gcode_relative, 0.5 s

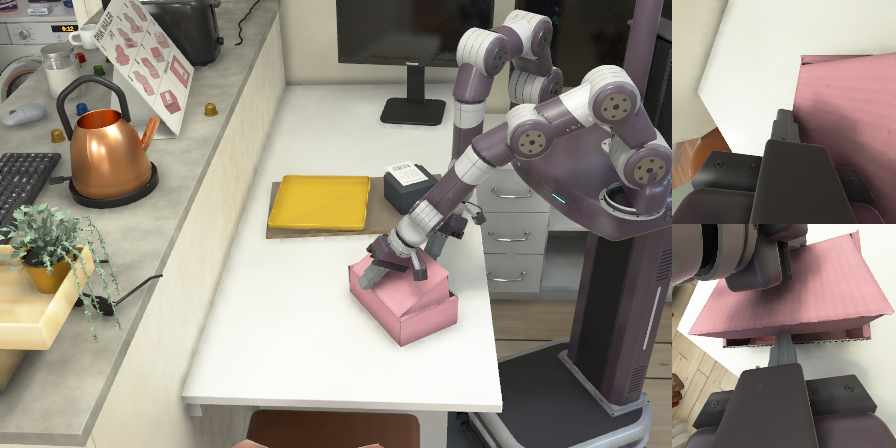R 409 -14 100, 53 26 -80, 23 -96 -16, 0. L 566 -16 88, 56 -24 -79, -82 -9 -56, 0. Base. Camera 1055 1249 1164, -27 -79 -56, -93 35 -5

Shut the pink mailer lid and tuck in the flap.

T1 G91 G1 X-18.4 Y-3.4 Z-2.6 A2.1 B-6.1 C1.4 S0.0
T2 G91 G1 X-2.0 Y0.6 Z2.0 A3.2 B-12.4 C2.3 S0.0
